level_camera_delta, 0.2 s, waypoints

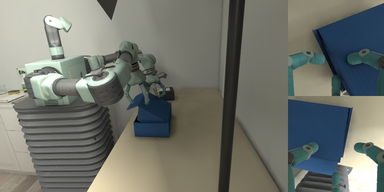R -35 292 824, 17 98 10, -52 17 -83, 78, tips 0 -47 147, 41 24 146, -41 24 147. L 51 373 1046, 15 91 -39, -7 -38 -92, 46, tips 0 31 132, 27 -15 132, -27 -15 133. Base. Camera 1273, -3 32 95, 100 9 0

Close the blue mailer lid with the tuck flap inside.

R480490532490514511499t500500500i500500500m500500500 L500501500500500500499t500500499i500500500m500500500 B500500500
